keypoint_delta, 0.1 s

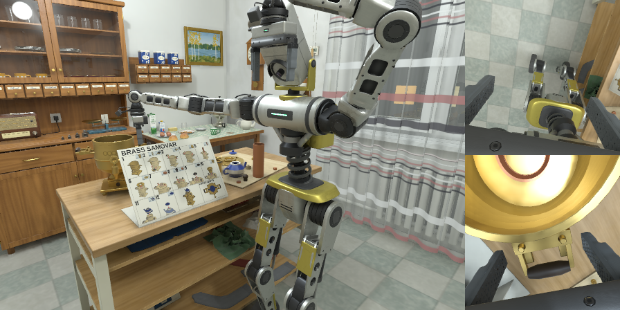R -457 286 1318, -1 100 0, -35 0 94, 90. L 101 -4 734, 0 100 0, -62 0 79, 110. Base. Camera 524, 0 27 96, 100 1 0

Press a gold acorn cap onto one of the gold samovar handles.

R499470503494499499507499503 L500500500 B500500500
